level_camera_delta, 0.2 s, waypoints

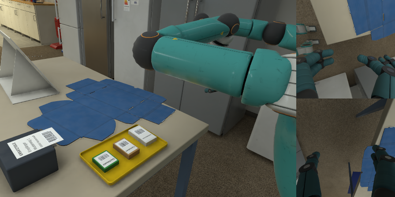R 215 322 950, -8 100 4, -57 -1 -82, 126, tips 0 -75 146, 12 74 147, -12 74 147. L 228 298 733, -12 98 17, -53 -21 82, 54, tips 0 36 134, 12 -35 134, -12 -35 134. Base. Camera 443, 3 45 89, 100 -7 0

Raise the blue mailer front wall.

R501500499500501501500t500500500i500500500m500500500 L501500500499501499500t500500500i500500500m500500500 B524464544
